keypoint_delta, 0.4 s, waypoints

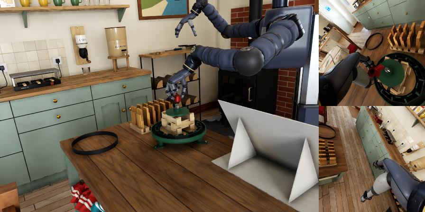R 167 65 1665, 0 100 0, -98 0 20, 96, tips 15 -12 123, 21 106 124, 4 106 125, -13 107 122, -28 104 102. L 60 320 1136, 0 100 0, 100 0 -5, 25, tips 15 -26 124, 24 -66 125, 6 -65 125, -10 -43 56, -22 -42 51. Base. Camera 560, -2 30 95, 100 7 0

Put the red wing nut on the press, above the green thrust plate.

R500500501501500499501500499t500500500 L499513536486501503515501495t502473490i498515495m499514494r500500500l500500500 B500500500
